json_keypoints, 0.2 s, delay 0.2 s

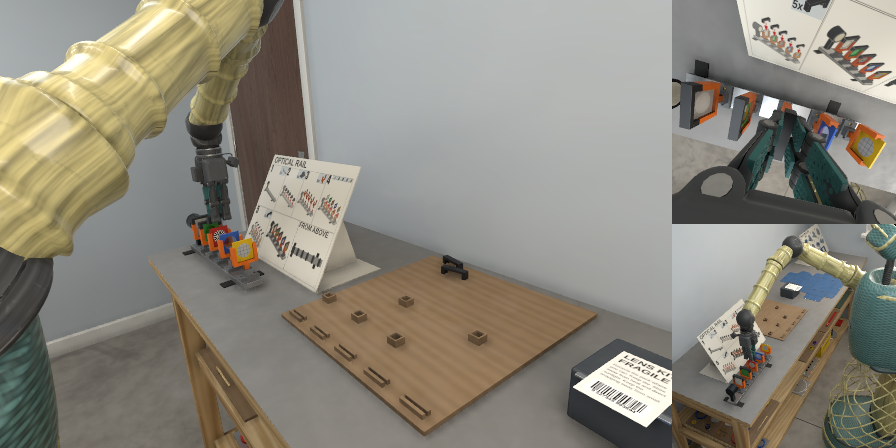R 739 201 1011, -1 0 -100, -41 -91 1, 13. Base. Camera -7 -617 1284, 81 50 -30, 50 -86 -8
{"arm": {"points": [739.9, 201.7, 1130.6, 745.5, 216.6, 1010.5, 731.8, 186.1, 1010.7]}, "base": [0.0, 0.0, 0.000]}

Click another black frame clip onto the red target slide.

{"arm": {"points": [741.7, 199.7, 1125.9, 740.8, 210.7, 1005.9, 732.5, 192.0, 1006.0]}}
